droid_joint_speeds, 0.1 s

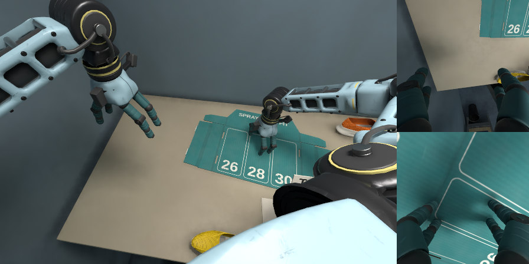R joints 47 88 -83 97 -97 54 32, 346 -491 16, 0 -1 -100, -94 35 0, 81, tips 19 -48 131, 19 50 131, -19 50 131, -19 -48 131. L joints 93 0 -79 73 -90 101 -68, 456 -70 303, 0 0 -100, -78 -62 0, 112, tips 19 66 131, 19 -66 131, -19 -66 131, -19 66 131. Torso joints 812. Base. Head -34 52. Camera 113 -43 645, 51 -34 -79, -55 -83 0

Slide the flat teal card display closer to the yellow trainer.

[0.05, -0.16, 0.05, -0.08, -0.05, 0.11, 0.08, 0.29, 0.000, 0.000, 0.000, 0.000, -0.014, 0.005, 0.000, -0.013, 0.005, 0.000, 0.000, 0.000, 0.00, 0.00, 0.00, 0.01, 0.00, 0.00, 0.01, 0.00, 0.000, 0.000, 0.000, 0.000, 0.000, 0.000, 0.000, 0.000, 0.000, 0.000, 0.000, 0.000, 0.000, 0.000, 0.000, 0.00, 0.00, 0.00]
